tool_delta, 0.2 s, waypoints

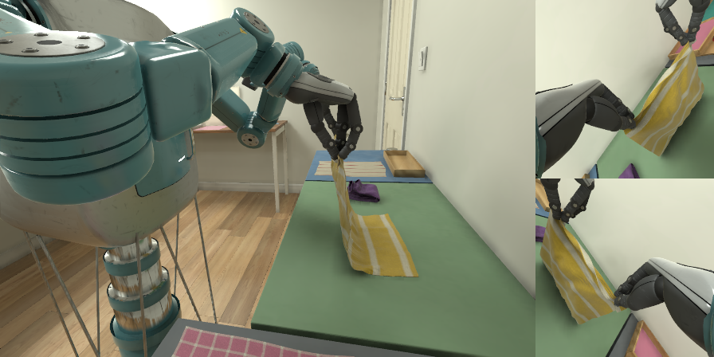R 113 109 478, 23 97 0, 97 -23 12, 0, tips 15 38 126, 22 49 125, 3 47 125. L 163 109 682, 20 97 -11, -80 23 55, 0, tips 14 -37 126, 20 -49 125, 5 -48 126. Base. Camera 1132, -2 30 95, 100 6 0

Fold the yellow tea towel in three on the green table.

R512465519513502498500t502517494i497491496m501495498 L512535520487501502500t502480494i500507497m500505497 B500500500
